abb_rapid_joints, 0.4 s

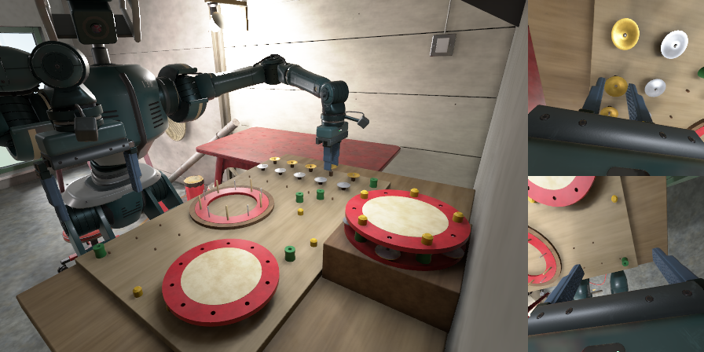R joints 121 52 -105 119 -69 90 -115, 375 -198 164, 0 0 -100, 0 -100 0, 110. L joints 111 61 -120 87 -79 79 -158, 491 398 54, 1 -1 -100, 0 -100 1, 35. Torso joints 270. Base. Camera 869 -348 376, -60 69 -40, 77 64 -5
T_ROB_R: MoveAbsJ [120.8,52.1,-104.8,119.2,-69.0,89.7,-115.3], vmax, fine, tool0;
T_ROB_R: g_MoveTo 110.0;
T_ROB_L: MoveAbsJ [111.0,61.0,-120.1,86.8,-79.1,78.7,-158.0], vmax, fine, tool0;
T_ROB_L: g_MoveTo 34.8;
Set_torso [270.0];
Set_base [0.0,0.0,0.0];

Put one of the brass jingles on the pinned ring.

T_ROB_R: MoveAbsJ [120.8,52.1,-104.8,119.2,-68.9,89.7,-115.4], vmax, fine, tool0;
T_ROB_L: MoveAbsJ [115.2,58.9,-120.1,96.6,-78.1,80.2,-146.7], vmax, fine, tool0;
T_ROB_L: g_MoveTo 25.8;
Set_base [-0.3,-0.1,0.0];
